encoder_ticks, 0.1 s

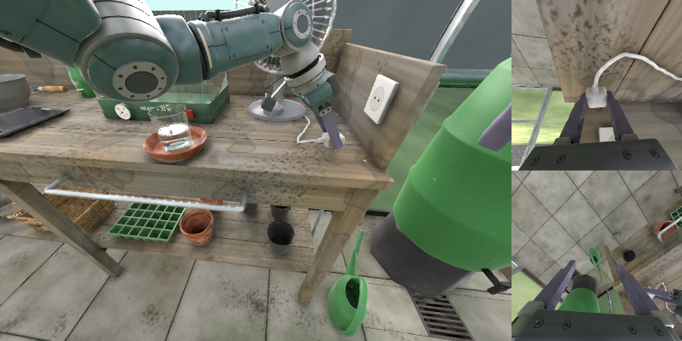R joints 89 5 -76 78 -94 104 -107, 348 5 191, 0 0 -100, 0 100 0, 80. L joints 43 31 -24 64 54 -68 -28, 510 240 49, 47 -29 -83, 52 85 0, 35. Torso joints 626. Camera 153 67 243, 48 61 -63, 79 -62 0
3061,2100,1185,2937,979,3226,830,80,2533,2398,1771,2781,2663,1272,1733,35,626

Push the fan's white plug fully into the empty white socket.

3061,2100,1185,2936,979,3226,830,80,2529,2421,1785,2759,2712,1265,1649,0,626
